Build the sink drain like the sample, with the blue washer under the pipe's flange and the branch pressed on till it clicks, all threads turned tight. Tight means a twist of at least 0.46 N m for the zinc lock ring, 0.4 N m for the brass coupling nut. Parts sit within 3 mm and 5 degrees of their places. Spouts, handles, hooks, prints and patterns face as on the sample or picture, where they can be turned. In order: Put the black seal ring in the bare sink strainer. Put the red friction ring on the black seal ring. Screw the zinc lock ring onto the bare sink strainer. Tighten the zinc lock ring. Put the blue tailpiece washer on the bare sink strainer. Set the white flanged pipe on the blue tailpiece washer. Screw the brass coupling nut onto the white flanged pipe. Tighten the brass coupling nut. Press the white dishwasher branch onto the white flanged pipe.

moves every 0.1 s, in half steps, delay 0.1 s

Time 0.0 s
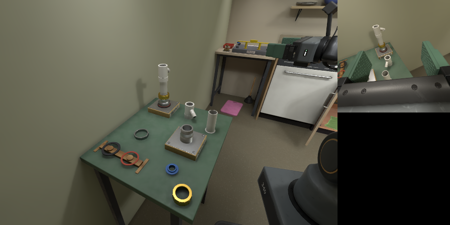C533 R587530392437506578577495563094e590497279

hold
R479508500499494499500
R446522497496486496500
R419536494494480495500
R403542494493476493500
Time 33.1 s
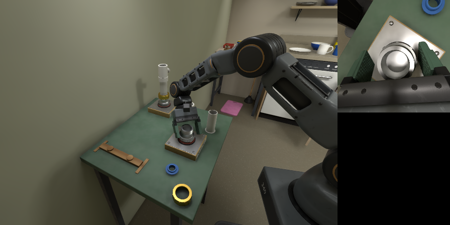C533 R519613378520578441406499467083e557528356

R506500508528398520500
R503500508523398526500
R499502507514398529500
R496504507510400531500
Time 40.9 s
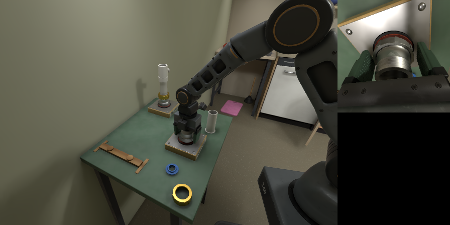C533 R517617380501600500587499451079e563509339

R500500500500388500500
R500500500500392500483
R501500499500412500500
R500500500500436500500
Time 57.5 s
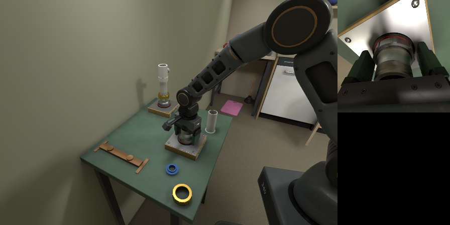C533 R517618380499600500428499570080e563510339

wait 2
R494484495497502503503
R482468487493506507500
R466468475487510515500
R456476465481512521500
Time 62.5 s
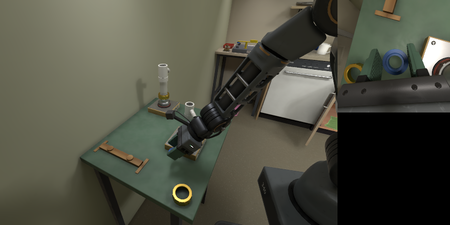C533 R501606355433574504505499600047e573499325

R541450583
R541466586500498500500
R538486583500496500500
R526514555
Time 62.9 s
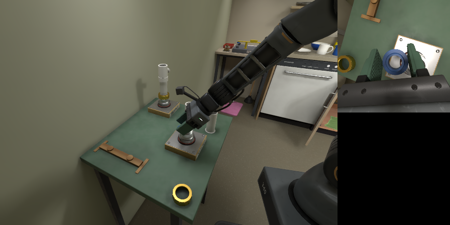C533 R510595373433574503503499600047e581497328

R511532523
R503526506501500499500
hold
R500500500
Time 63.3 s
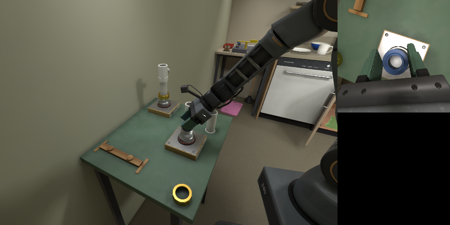C533 R513599380433574502502499600047e580499334

hold
hold
hold
R500504500
R499508501
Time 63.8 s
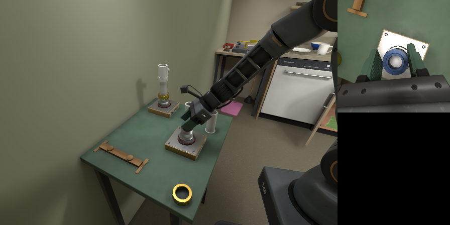C533 R514599380433574502502499600047e580499334

R499510501
R500508500
R500506500
hold
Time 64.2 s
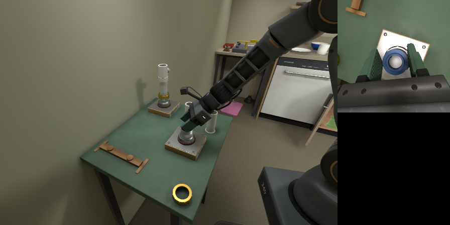C533 R513601381433574502502499600047e579500335

hold
R500500500500500500514
hold
hold
hold
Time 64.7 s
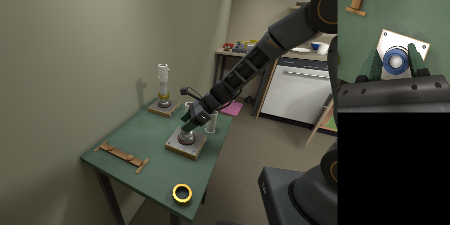C533 R513601381433574502502499600053e579500335

hold
hold
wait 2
R509486508499504501500
R524470519500510503500
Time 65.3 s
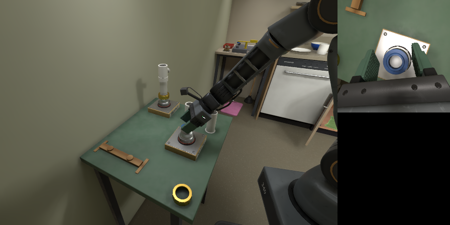C533 R514601381433574502502499600061e579500335

R549464536502520507500
R571468550501530511500
R582474561502534513500
R585480564502536513500
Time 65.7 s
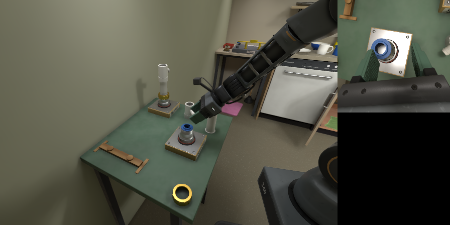C533 R526594389430570514520500598061e586497332

R582486561505534512500
R579490558506534511500
R562500545503526508500
R540508528502516504500
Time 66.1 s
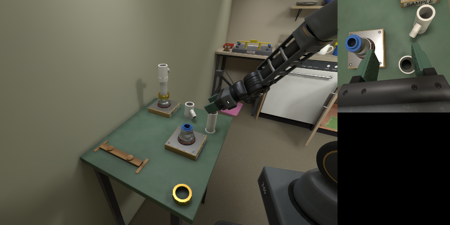C533 R543591402430562534543499590061e592496331

R519508515501508501500
hold
hold
hold
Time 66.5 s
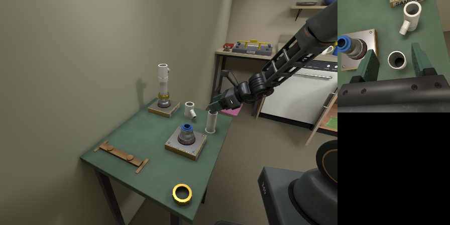C533 R547592405431561538548500588061e594497333

hold
R490516505500500500493
R483534509
R488544508
R496544502
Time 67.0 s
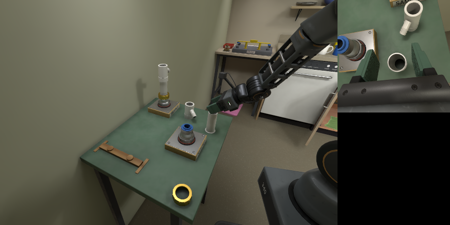C533 R545596406431561538548500588061e592498337

R500540500
R500536500
R500532500
R500526500500500500482
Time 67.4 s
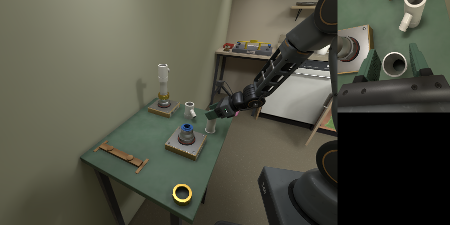C533 R545605406431561538548500588054e590502344

R500514500
R500502500
hold
hold
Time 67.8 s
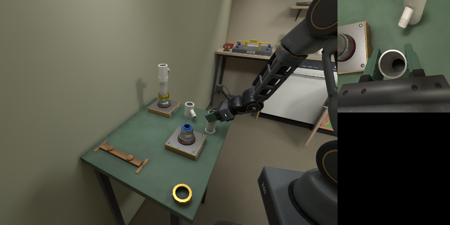C533 R545608406431561538548500588040e589504347

hold
R500478500500498500500
R499454499500494500500
R497430497500488500500
R493416493500484500500
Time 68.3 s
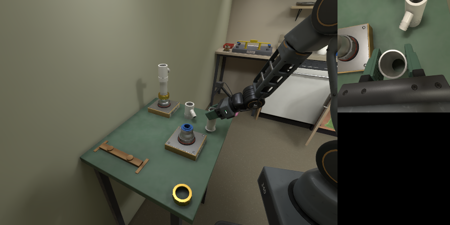C533 R544603406430561537546500589039e591502343

R473418479500480500500
R451430461500476500500
R435446450500476500500
R428460443499474501500
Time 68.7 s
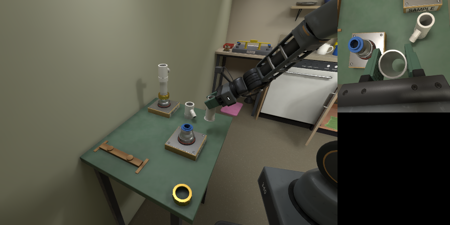C533 R539587401426562526533499594039e593496331

R423466439499474501500
R422470440500474500500
R426478442500476500500
R435490447499478501500
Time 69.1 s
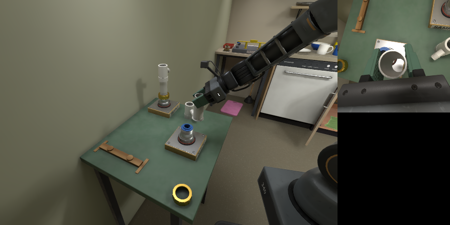C533 R522579389422562512515500599039e591494325

R456510465499484501500
R479526484
R494520495
hold
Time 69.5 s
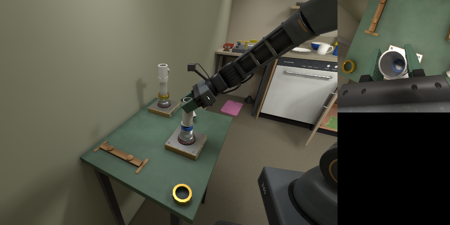C533 R512580381421561502503500600039e587495325

hold
R501502501
hold
hold
